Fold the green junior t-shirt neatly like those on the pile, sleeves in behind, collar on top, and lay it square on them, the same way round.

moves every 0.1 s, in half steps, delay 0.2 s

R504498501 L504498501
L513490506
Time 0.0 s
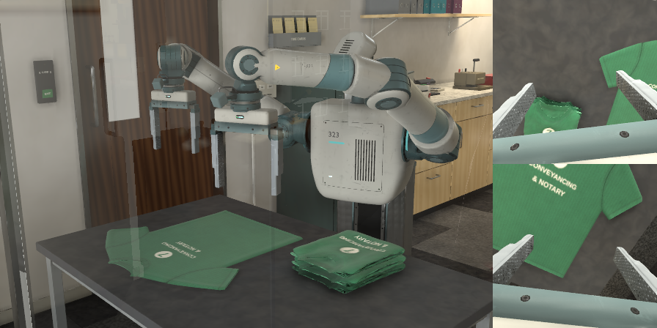C513 R447588664500600500413500549128e448527749 L499586549500600500413500549128e579532577

L525478514502504499500
L539464522502506499500
L550454529505508497500
L557446534506508495500
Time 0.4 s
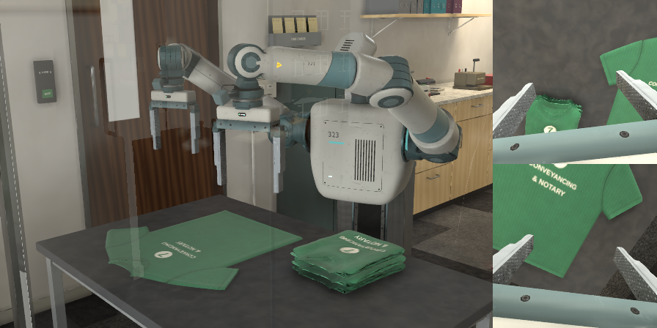C513 R447588664500600500413500549128e448527749 L502583551501600501414500551128e582530576

L562440537506508495500
L566436538506508495500e546460501
L571432542507510496500e549458502
L577428544508512494500e551458505
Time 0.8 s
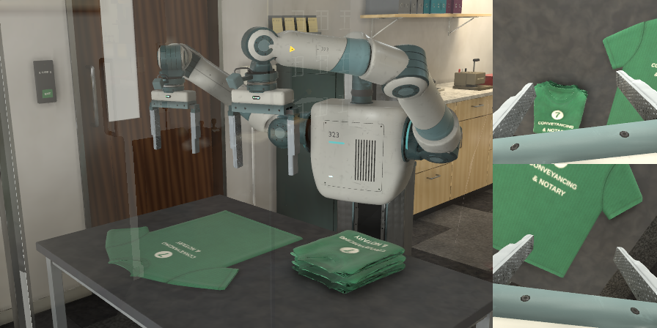C513 R447588664500600500413500549128e448527749 L512573556503600503416501555128e591523575

L578426546508512494500e548460506
L580424547508512494500
R502498501 L582422547508512494500
L582422547509512492500
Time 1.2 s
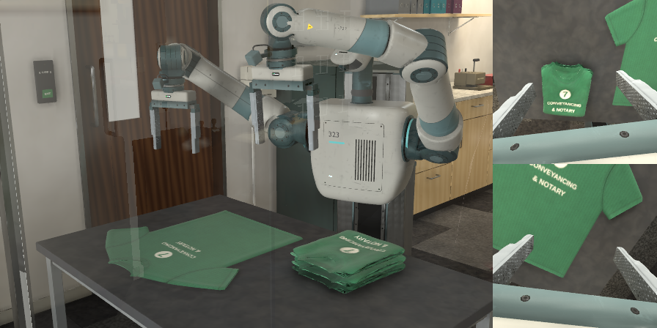C513 R447588664500600500413500549128e448527749 L525561564506600507420501561128e601516576

L582422547509510492500
L580424547508510494500e541466516
L578426546508510494500e544456528
L576428546506512493500e543442544
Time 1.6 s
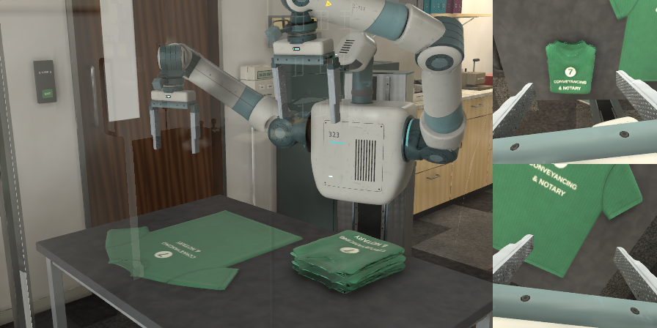C513 R447588664500600500413500549128e448527749 L538548572510599511425501566128e610510578

L571432542506510493500e542432563
L568436539506510493500e536430574
L562442535506508495500e532432583
L555446533506508495500e525438585
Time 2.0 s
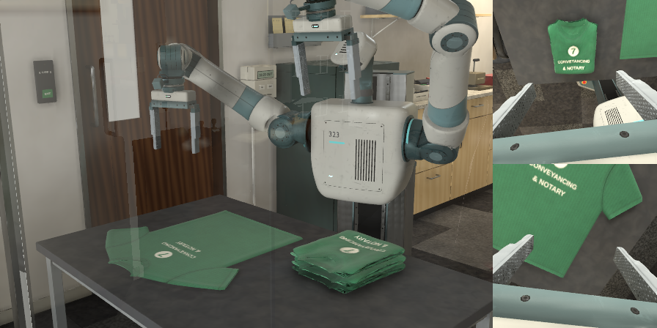C513 R447588664500600500413500549128e448527749 L550536579515598514429501570128e619499587

L550454529505508497500e515442588
L537464522e505456573
Le499476544
hold
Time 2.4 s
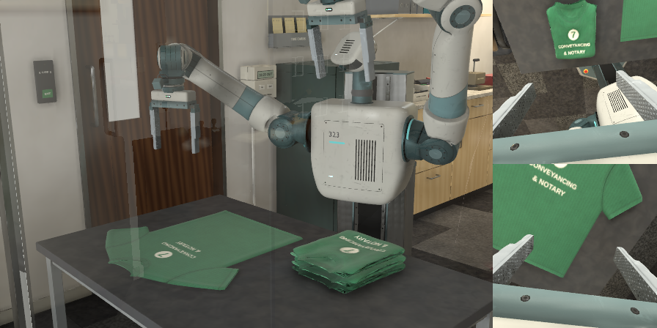C513 R447588664500600500413500549128e448527749 L558528584517597516432500574128e623488601

hold
L504500499
hold
hold
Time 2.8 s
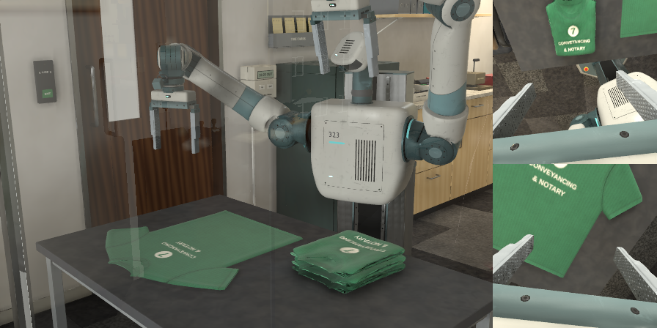C513 R447588664500600500413500549128e448527749 L559528584517597516433500574128e623487604

R504498501498500499500
R507500498497500497500
R512502493493502494500e498506506
R518504489489504488500e499508510
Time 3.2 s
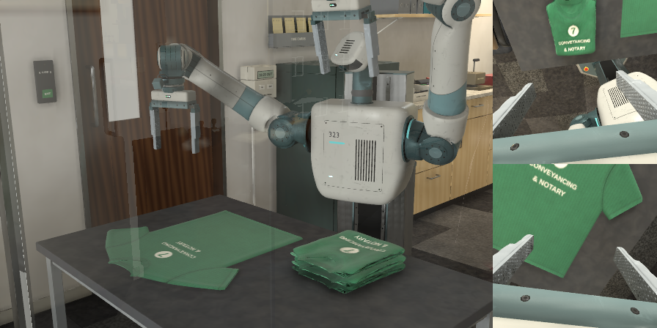C513 R447588664501600499413501549128e448528749 L559528584517597516433500574128e623487604

R525504485486504485500e498512514
R532504478481506480500e495520517
R537502474476506474500e496526522
R541498466473508471500e493534525
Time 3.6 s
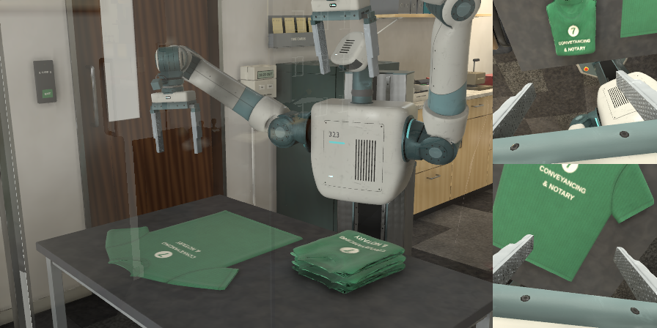C513 R450589661509599492415512551128e447530752 L559528584517597516433500574128e623487604

R544492459469510466500e492540527
R548486452465512462500e491544529
R548478445463516458500e491550531
R547466439459518454500e489556530
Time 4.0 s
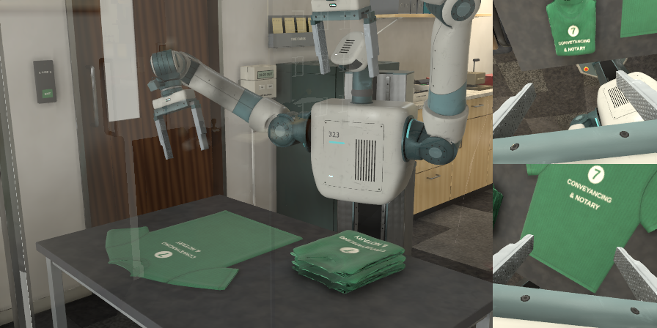C513 R457589654527593474422537551128e446536756 L559528584517597516433500574128e623487604

R545452434456520451500e487562530
R540440430453522446500e486568527
R530428428453524442500e485572523
R518418426451526440500e484576518
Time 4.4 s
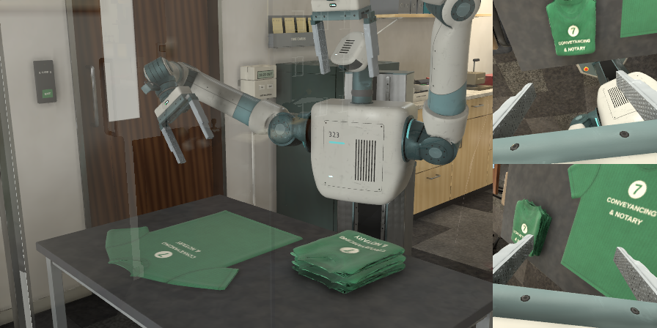C513 R465582643546572448443569546128e445546762 L559528584517597516433500574128e623487604

R503408426452530436500e482582511
R488402428454532432500e480588504
R471400429457534429500e477590493
R452404429462536426500e476590489
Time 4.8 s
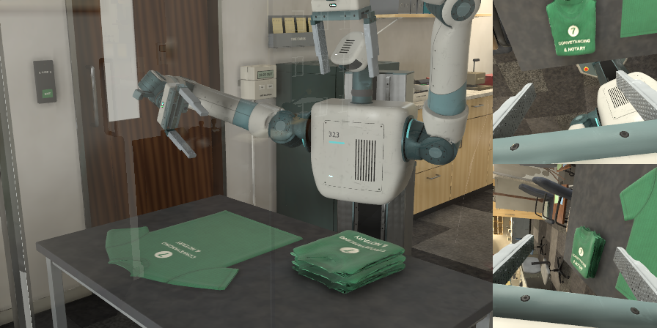C513 R466567631556535424481594529128e442559764 L559528584517597516433500574128e623487604

R437412431467536421500
R423428429474536419500
R413448428480536419500
R408472423489534417500e472580446 Le494502498
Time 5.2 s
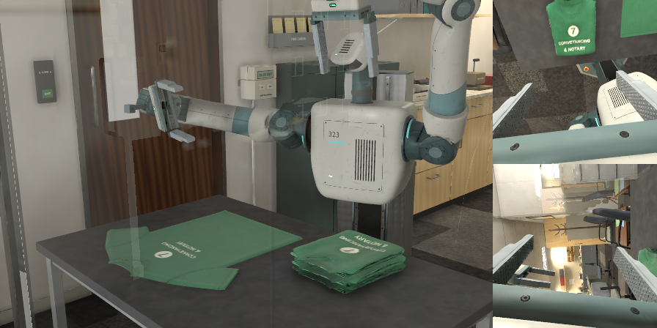C513 R456552619544494411529595508128e438574761 L559528584517597516433500574128e623487604

R410498417497532418500e471576437
R421524409506530418500e470564426
R436554401517528422500e472556419
R456582395527524424500e473546408
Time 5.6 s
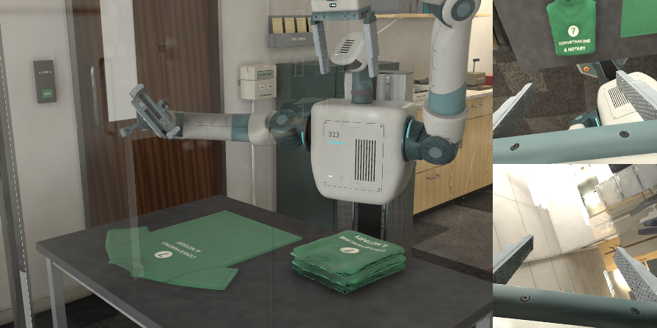C513 R440550605519475405571570495128e433586751 L559528584517597516433500574128e623487604

R480606392536520427500e474536405
R500620394543516432500e476528397
R507634393550514431500e479516387
R500646389555514427500e482514378
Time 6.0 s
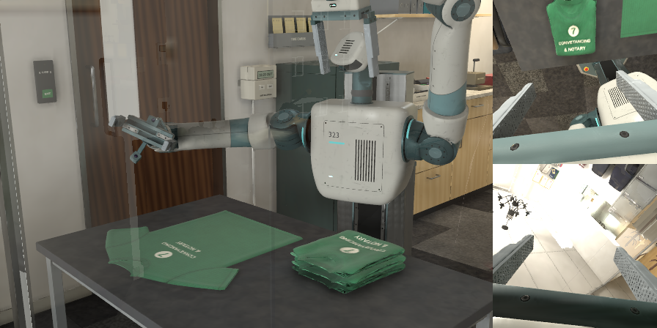C513 R434567587498490401594534495128e429593736 L559528584517597516433500574128e623487604

R494650388558518423500e486502364
R502650394562520425500e492492360
R517642409564520432500e498478360
R520632433566522440500e504464368
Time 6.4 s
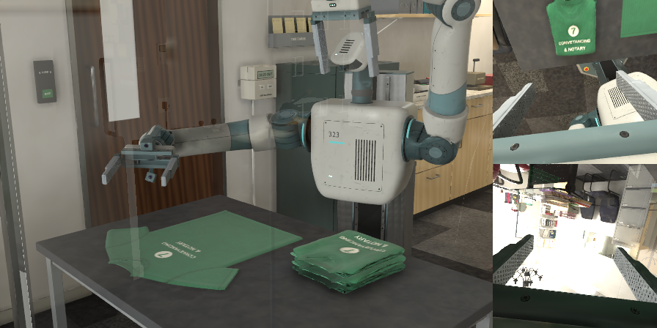C513 R433592567492525404599492490128e426594714 L559528584517597516433500574128e623487604

R511616464568526454500e508456381
R498598493567528466500e511452399
R491578516566526474500e514450412
R493558531563524479500e515446421 Le495500494
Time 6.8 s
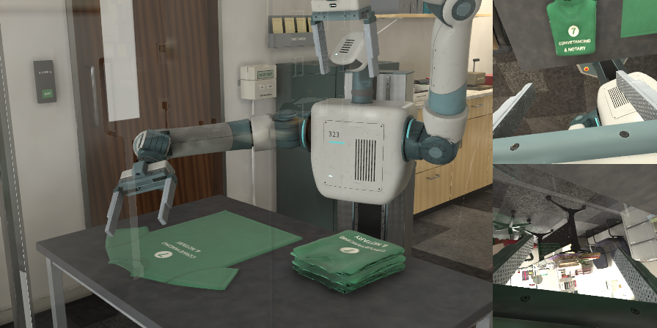C513 R435614559493562422590470469128e427588694 L559528584517597516433500574128e624487604

R496542541560522482500e517446428 Le495506494
R503526547555520485500e519446430
R504512549552518486500e520448439 Le490506497
R507500552547518489500e521448444
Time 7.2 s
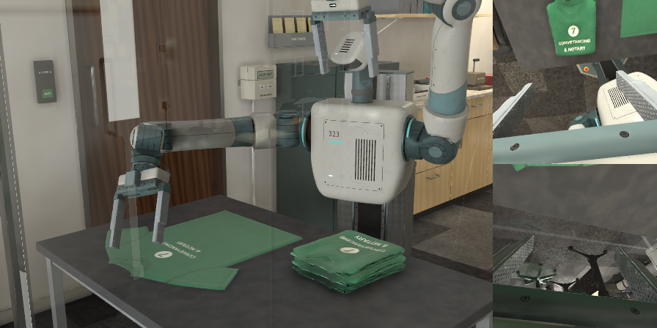C513 R434623564494586449581475447128e430579682 L559528584517597516433500574128e624486604

R510490551545516490500e522454446
R510480549540514491500e523452452
R512476545536512492500e522458454
R512474543533512495500e522460463
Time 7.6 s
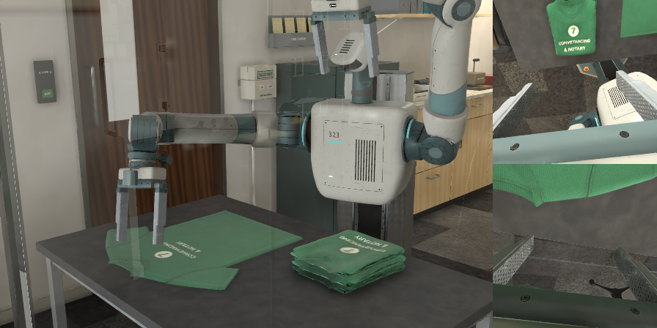C513 R435623573496597475574485434128e433570674 L559527584517597516433500574128e624486604

R512472537528510496500e520466466
R511472534524508497500e517470470
R510476528520506497500e515476477
R508478523515506498500e513480479
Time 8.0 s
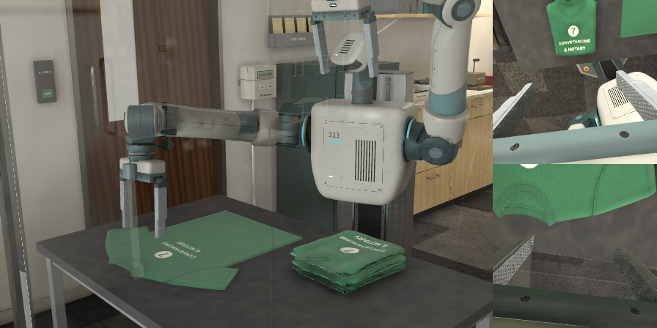C513 R436619580499600492569495428128e436564669 L559528584517597516433500574128e623487604

R507484517511504497500e510486486
R505488510
R505492506
hold
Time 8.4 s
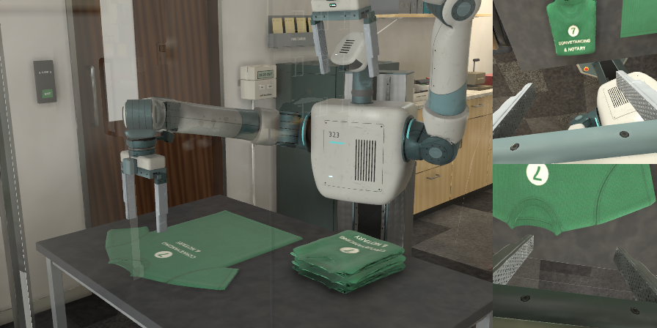C513 R437616583500600499567499426128e437560667 L559528584517597516433500574128e623487604

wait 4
R504496501
hold
hold
R504496501 L498514512e500506487
L491528524498500501497e505510476
L485542535e510518466
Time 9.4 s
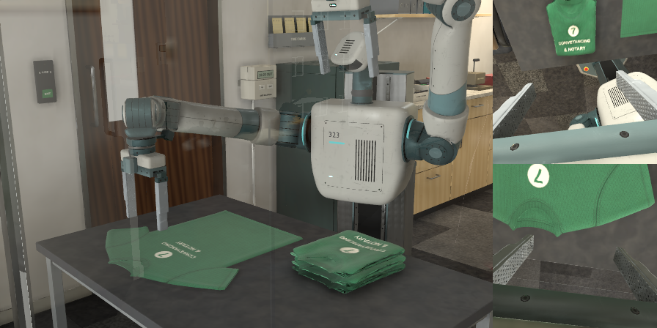C513 R437615583500600500567500426128e437560668 L559528584517597516433500574128e624487604

L482550540497500503500e511522457
L480556546e508528452
L479560550499500504496e504524459
L475566555496500505500e498520470
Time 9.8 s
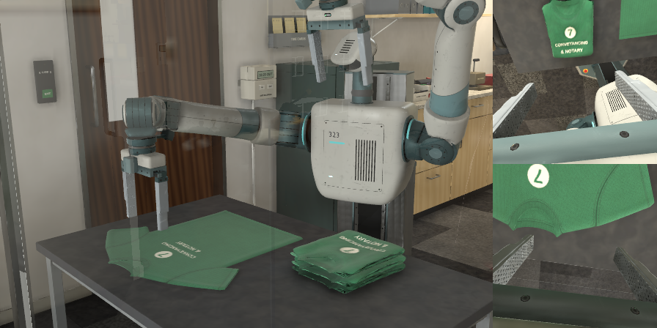C513 R438615583500600500567499426128e437560668 L556535590517598514433501574125e626490598

L474570559e493520469
L471574562496500505500e487518475
L470576564498500506495e480518475
L468580566496500505500e473524471
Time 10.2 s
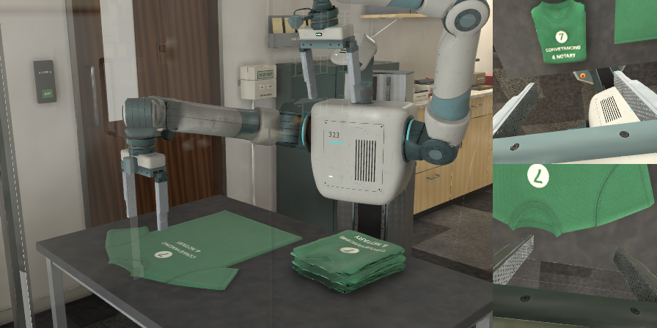C513 R438615583500600500567499426128e437560668 L550548601515598512433501574121e625493594

L467582567496500505497e465528469
L467584569496500505500e460522480
L467586569498500508500e457512496
L468586572498500508500
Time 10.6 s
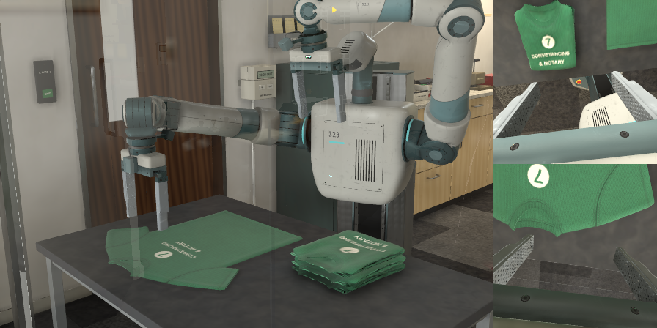C513 R438615583500600500567500426128e437560668 L545561611512599510433501574113e620496590

L468588572496500507495
L466586571496500505500
L466586571496500505500e436504525
L466586571496500505500e433504530
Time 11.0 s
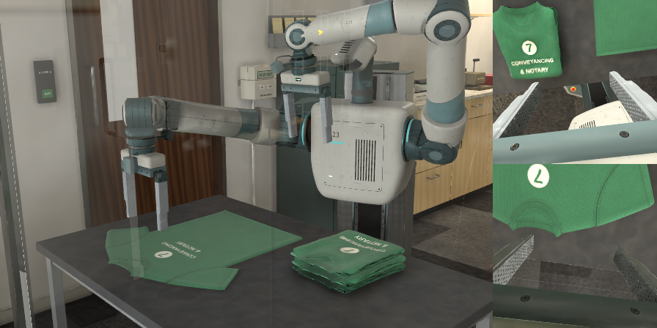C513 R438615583500600500567500426128e437560668 L539576623509599507433501574108e612496592

L467584569496502507495e431504534
L469582568e431506536
L470580566496500505500e428508537
L471578562496500505500e430510540
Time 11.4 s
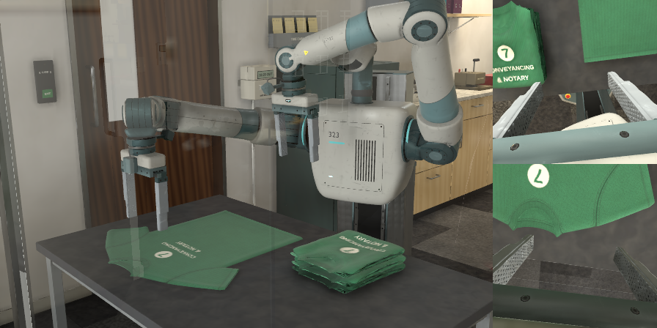C513 R438615583500600500567499426128e437560667 L533591635506600505433501574103e600496599

L471574562496500505496e431512542
L472570558498500506500e433514543
L473566555498500506500e434522532
L477560549496500505500e439524530
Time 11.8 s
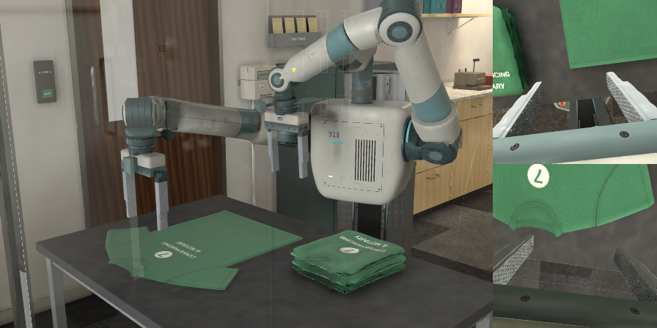C513 R438615583500600500567500426128e437560667 L527605645504600502433501574099e588498607

L480556546496500505497
L481550542e446528521
L485544537499500504500e452532507
L491528524e466528496
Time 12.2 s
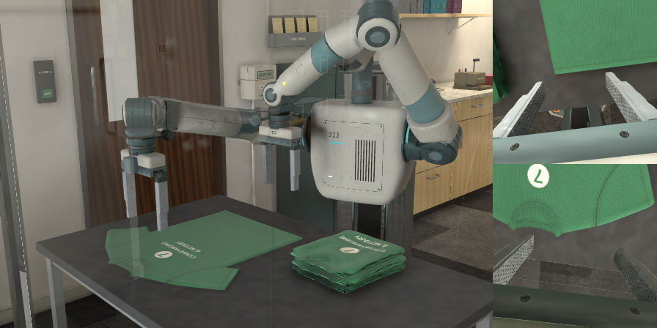C513 R438615583500600500567500426128e438560667 L523615654502600500433501574096e578501613

L497514511
hold
hold
hold
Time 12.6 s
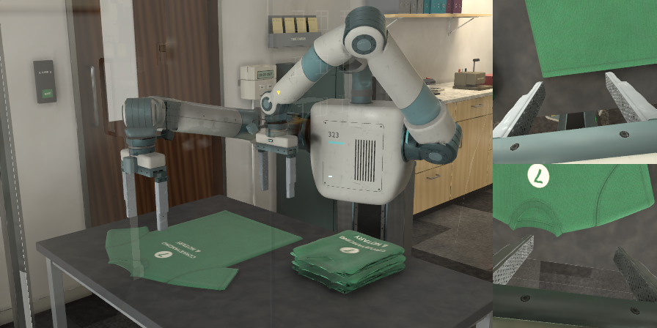C513 R437615583500600500567500426128e438560667 L521620658501600500433500574096e574504613

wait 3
L504496501
hold
L504496501
hold
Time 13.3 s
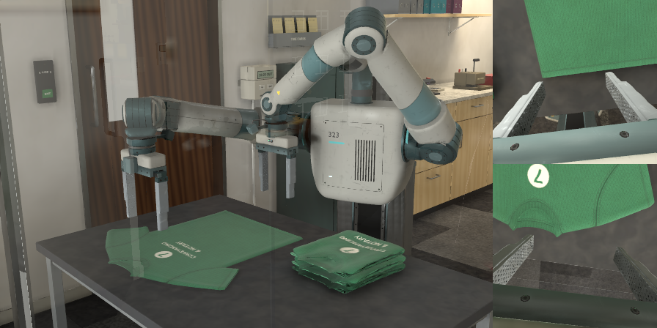C513 R438615583500600500567500426128e438560667 L521620658500600500433500574096e574504613

hold
R503510503502500501494 L504510501500500500497
R505524504502500501485 L504522501e484522485
R507540504 L506534502500500500495e474536474
R507548504500502500489 L504542499500500500490e472544469
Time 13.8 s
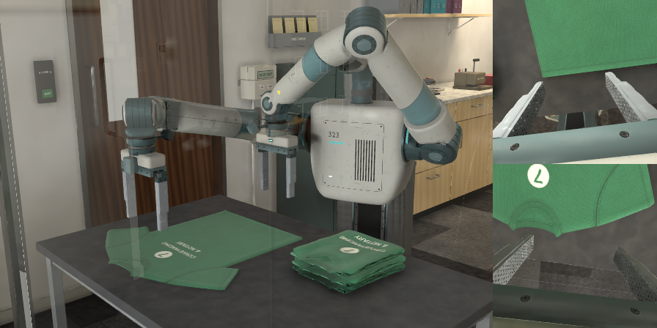C513 R438616583500600500567500426114e437561667 L521621658501600500433500574093e573505612

R507556504 L504548499e470542476
R508560507499500502488 L504552501499500502494e467546478
R508562507 L506556502e466552475
R510564507500500500490 L506558502499502502495e465558471
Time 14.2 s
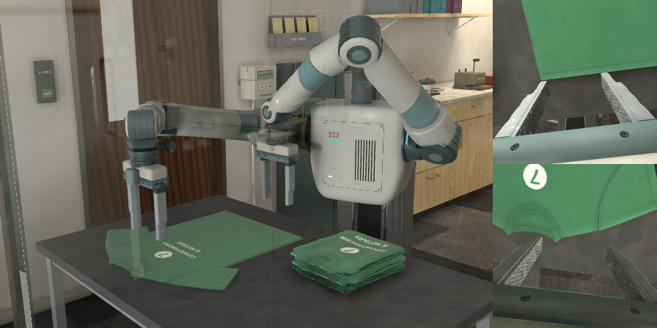C513 R438625584500600501567500425091e436565668 L521628658501600500433500574077e568512608

R508566507 L504558501e467554478
R508566507500500500490 L504554501500500500495e470550483
R508562507 L506552502e472546488
R508556507500500500494 L506548502500500500497e474548484
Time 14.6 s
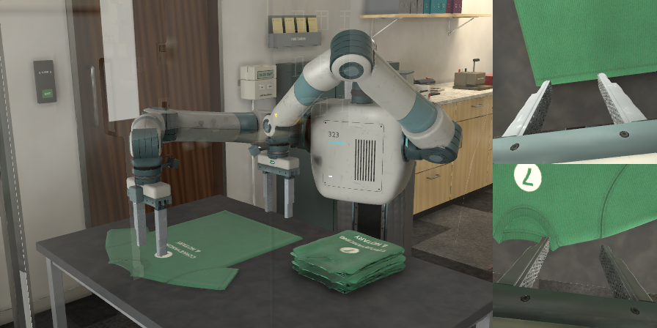C513 R440637585500600501567500426070e435571669 L522639658500600500433500574067e563521604

R507548504 L506542502e477548480
R505540504 L504536499e481544480
R506526502 L504522501e488532486
hold
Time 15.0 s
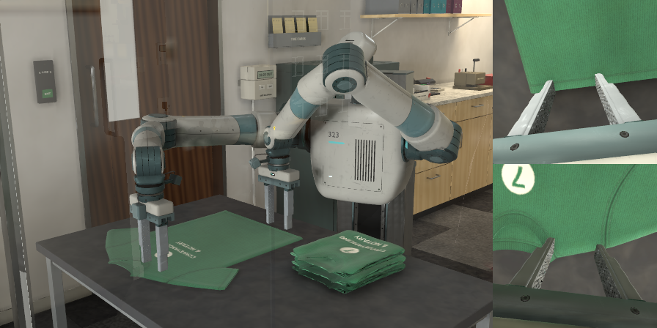C513 R440647586500600501567501426064e434575670 L522647658501600500433500574064e559528602

hold
hold
L502500501
hold
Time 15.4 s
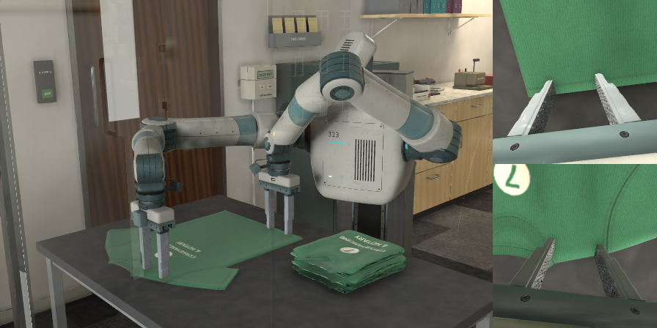C513 R441649586500600501567501426064e434576670 L522649658500600500433500574064e558530601

R502498501
R502500501 L502502501
R502504501
R502506501 L502504501
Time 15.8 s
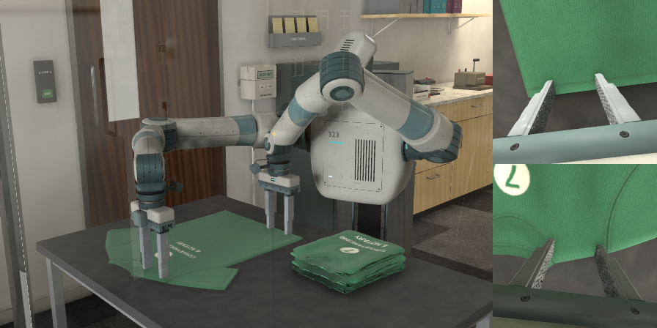C513 R441649586500600501567500426064e434576670 L522649658500600500433500574064e558530601

R502506501 L502504501
R502504501 L504506501
R502504501 L504506501
R503504503 L504506501
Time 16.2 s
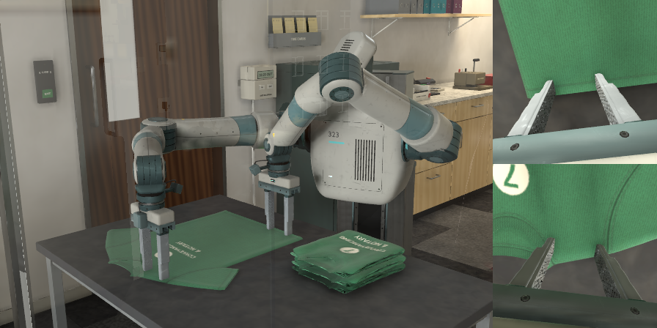C513 R441651586500600501567500426064e434577670 L522650658500600500433500574064e558531601

R503504503 L502504501
L502504501
R502502501 L502506501
L502504501
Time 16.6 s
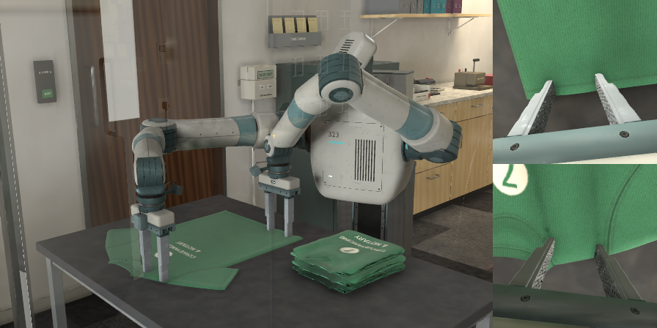C513 R441651586500600501567500426064e434577670 L522651658500600500433500574064e557531601

R502504501
hold
R502504501499500502492 L502502501500500500492
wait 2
R501502502500500500500 L502504499
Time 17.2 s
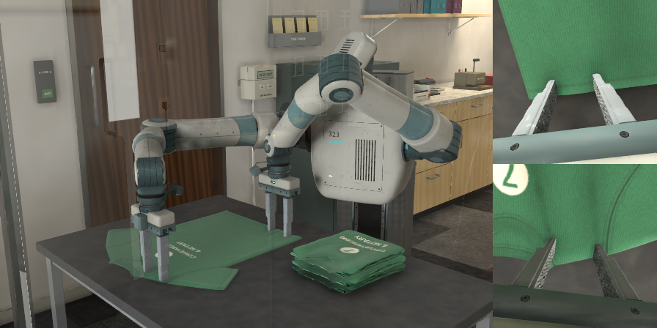C513 R441651586499600500567501426056e434577670 L522651658500600500433500574056e557531601

R501502502500500500496 L502504499500500500496
hold
hold
R502504501 L502502499
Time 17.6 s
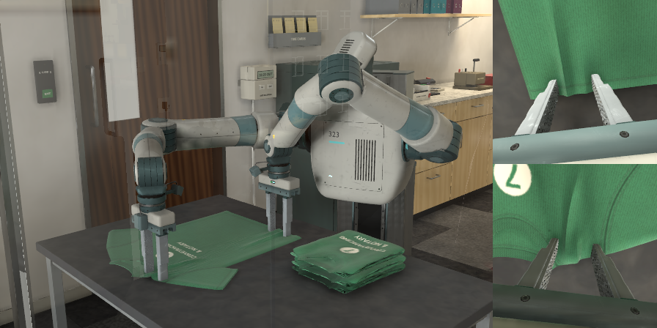C513 R441651586500600500567500426053e434577670 L522651658500600500433500574053e557531601

R502504501500500500493 L502502499499500502493
hold
hold
L502504501
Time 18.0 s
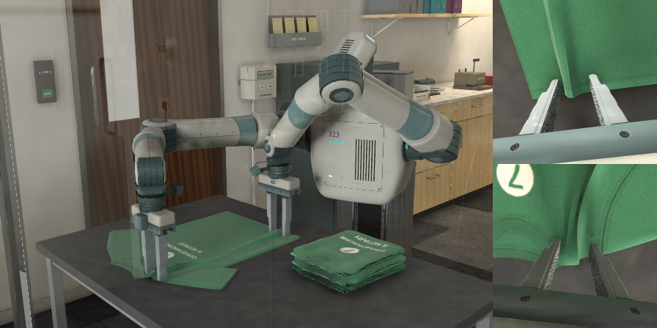C513 R441651586500600500567500425046e434577670 L522651658500600500433500574046e557531601

R501504502500500500495 L502504501498500499495
hold
hold
hold
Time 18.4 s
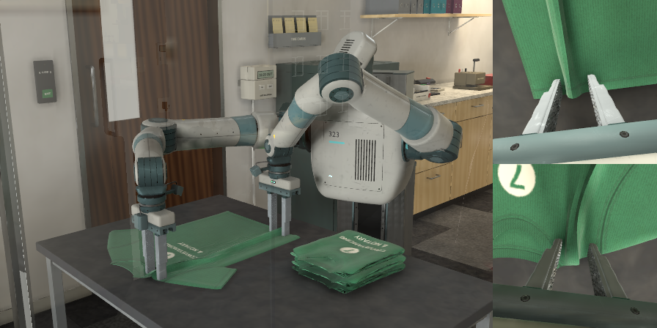C513 R441651586500600500567500425041e434577670 L522651658500600500433500574041e557531602

R502502501500500500494 L502502499500500500494
hold
R502504501
L502504499
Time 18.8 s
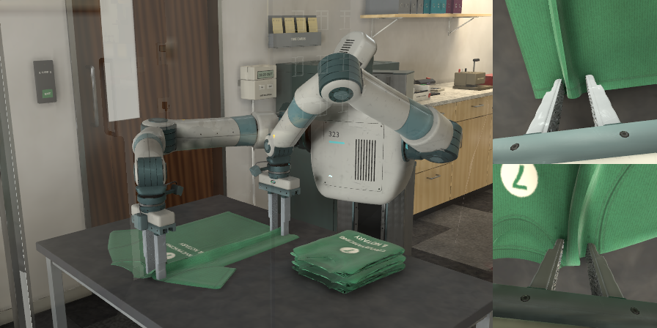C513 R441651586500600500567500425035e434577670 L522651658500600500433500574035e557531602

R501504502500500500495 L502504501500500500495
hold
hold
hold
R502502501500500500494 L502504499500500500494
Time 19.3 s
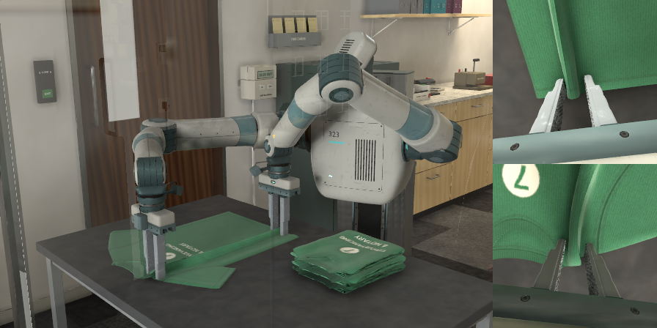C513 R441651586500600500567500425031e434577670 L522651658500600500433500574031e557531602

R502504501
hold
hold
R502504501500500500494 L502502499500500500495
hold
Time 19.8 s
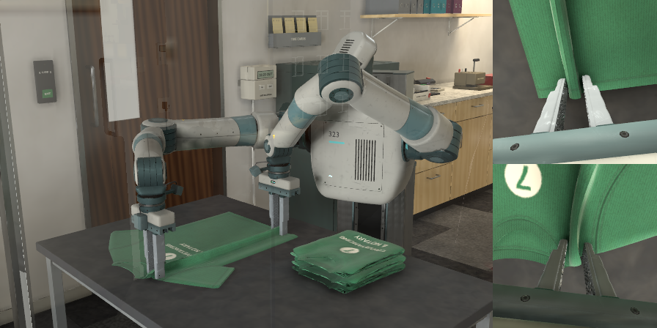C513 R441651586500600500567500425025e434577670 L522651658500600500433500574025e557531601

L502504501
R502502501
R502502501500500500495 L502504501500500500493
R501504502
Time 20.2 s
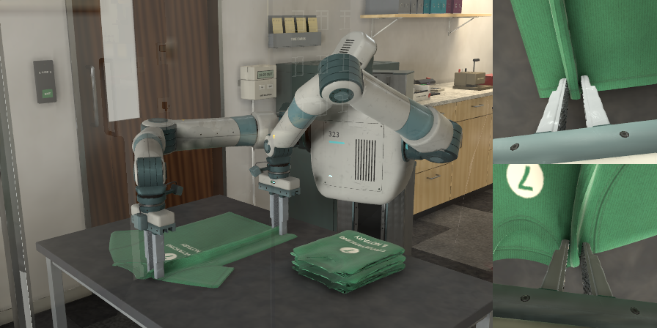C513 R441651586500600500567500425020e434577670 L522651658500600500433500574020e557531601

hold
hold
R502504501500500500494 L504502499499500502496
hold
R502502501 L502504499
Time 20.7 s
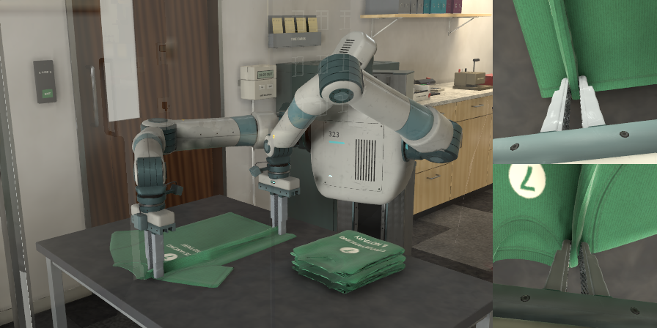C513 R441651586500600500567500425009e434577670 L522651658500600500433500574011e557531601

hold
R502504501501500502497 L502504499498500499496
hold
R501504502500500500503
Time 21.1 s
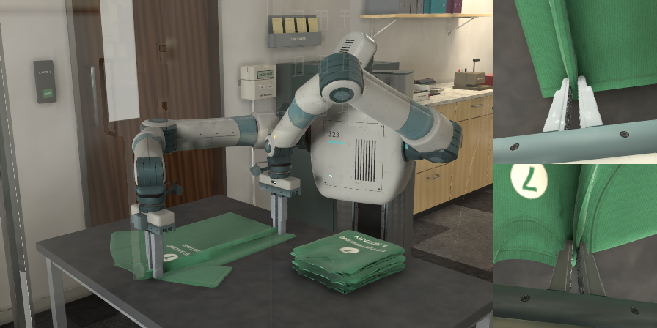C513 R441651586500600500567500425005e434577670 L522651658500600500433499574006e557531601

hold
R502504501500500500495
hold
hold
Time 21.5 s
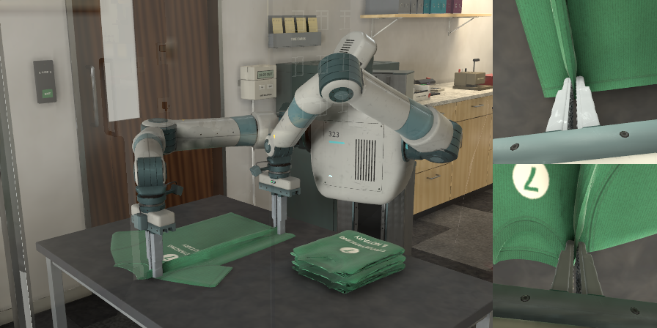C513 R441651586500600500567500425004e434577670 L522651658500600500433500574006e557531602

R501502502
hold
R501504502
hold
L502502501
hold
L502504501
L502504499500500500490
hold
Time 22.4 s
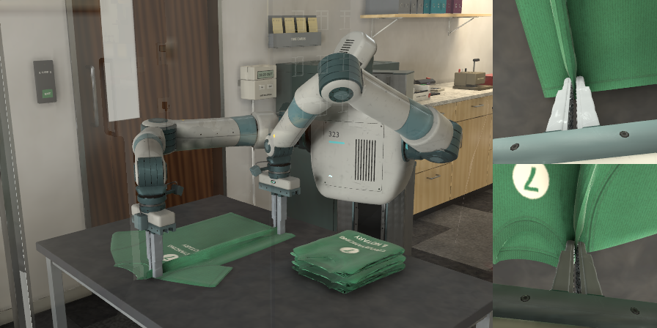C513 R441651586499600500567501425004e434577670 L522651658500600500433500574006e557531602

R502502501
hold
R502504501
hold
hold
